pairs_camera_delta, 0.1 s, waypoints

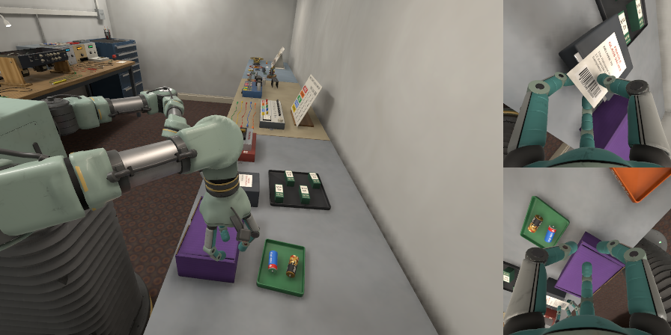R -46 163 498, 3 85 52, -100 -2 9, 35, tips 0 -26 146, 22 13 146, -22 13 147. L -102 42 867, 61 68 40, 79 -51 -34, 36, tips 0 26 147, 23 -13 147, -22 -13 147. Base. Camera 576, 7 -85 -53

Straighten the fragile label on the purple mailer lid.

R: position x=+1 y=+1 z=-1 rotation rx=+0.0 ry=-0.3 rz=+0.2 grip=+1 thumb thumb_x=+0 thumb_y=+0 thumb_z=+0 index index_x=+1 index_y=+0 index_z=+0 middle middle_x=+0 middle_y=+0 middle_z=+0 | L: position x=+2 y=+1 z=+1 rotation rx=+0.0 ry=+0.0 rz=+0.1 grip=-1 thumb thumb_x=+0 thumb_y=+0 thumb_z=+0 index index_x=+0 index_y=+0 index_z=+0 middle middle_x=+1 middle_y=+1 middle_z=+0 | base forward=+1 left=+0 turn_left=+0.0
